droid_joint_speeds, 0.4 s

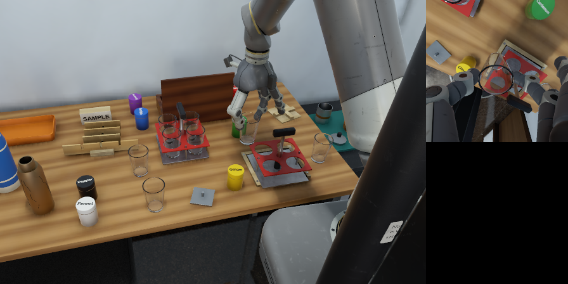R joints -45 25 -42 113 5 60 35, 527 86 170, -3 -1 -100, 52 -85 -1, 50, tips 0 -39 176, 30 98 175, 0 34 178, -30 103 173. Torso joints 749. Base. Camera -257 376 761, 75 -18 -64, -20 -98 4

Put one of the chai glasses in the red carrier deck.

[0.25, 0.06, 0.03, 0.09, 0.12, -0.16, -0.24, 0.78, 0.000, 0.000, 0.000, 0.000, 0.000, 0.000, 0.000, 0.000, 0.000, 0.000, -0.007, 0.002, 0.000, 0.000, 0.000, 0.000]
